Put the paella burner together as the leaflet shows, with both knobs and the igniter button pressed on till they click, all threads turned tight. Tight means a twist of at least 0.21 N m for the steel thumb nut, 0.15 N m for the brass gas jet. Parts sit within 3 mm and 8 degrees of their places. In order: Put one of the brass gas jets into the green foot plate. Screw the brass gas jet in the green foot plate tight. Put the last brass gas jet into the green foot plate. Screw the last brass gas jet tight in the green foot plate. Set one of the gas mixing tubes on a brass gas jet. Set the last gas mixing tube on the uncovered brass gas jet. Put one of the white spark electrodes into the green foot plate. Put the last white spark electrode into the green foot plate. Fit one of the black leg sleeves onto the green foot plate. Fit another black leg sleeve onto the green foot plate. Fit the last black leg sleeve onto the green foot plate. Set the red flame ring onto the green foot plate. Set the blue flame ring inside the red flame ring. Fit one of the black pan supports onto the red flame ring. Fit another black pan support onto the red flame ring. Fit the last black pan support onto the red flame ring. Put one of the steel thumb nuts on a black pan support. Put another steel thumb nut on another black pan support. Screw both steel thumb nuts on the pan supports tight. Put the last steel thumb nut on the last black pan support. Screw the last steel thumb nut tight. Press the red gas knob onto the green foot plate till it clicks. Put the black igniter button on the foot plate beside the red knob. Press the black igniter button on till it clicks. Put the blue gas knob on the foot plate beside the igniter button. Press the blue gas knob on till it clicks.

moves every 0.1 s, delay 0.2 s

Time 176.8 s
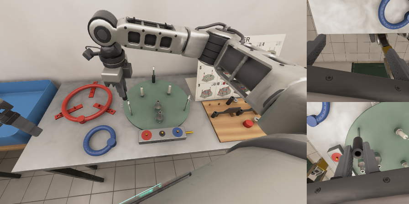C552 R472582325500600499507501600019e543540328 L410572284500600500599500486110e374538225 E478552

R502501500
R503502500
R503502500
R503502500
R504502500
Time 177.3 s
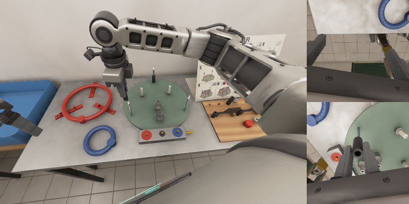C552 R472583325500600499507501600019e544540328 L410572284500600500599500486110e374538225 E478552

R504503500
R502503500
R500504500
R500504500
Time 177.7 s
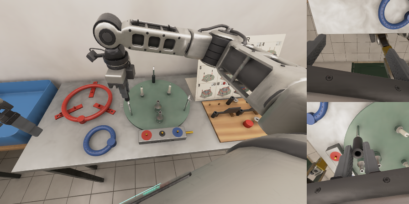C552 R474584325500600499508501600019e545541328 L410572284500600500599500486110e374538225 E478552

R500504500
R500504500
R500504500
hold
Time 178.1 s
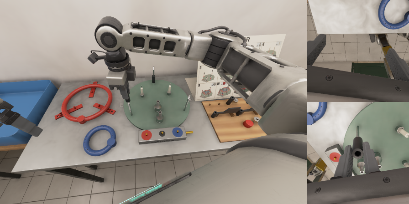C552 R474586325500600499507501600019e545542328 L410572284500600500599500486110e374538225 E478552

hold
R500500500
hold
R500502500
R500512500
R500523500
